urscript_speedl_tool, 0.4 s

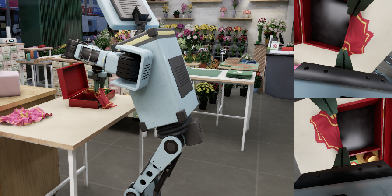R -296 410 1891, -12 99 -10, -98 -10 18, 2. L -315 410 1782, -9 99 7, 98 10 -19, 2. Base. Camera 525, 0 25 97, 100 -2 0

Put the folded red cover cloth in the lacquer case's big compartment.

speedl(in_tool([-0.011, 0.148, 0.101, -0.25, 0.02, -0.03]), a=5) # right
rq_move(255) # right
speedl(in_tool([-0.003, -0.147, 0.100, 0.26, 0.00, 0.01]), a=5) # left
rq_move(252) # left
set_base([0.000, 0.000, 0.000])
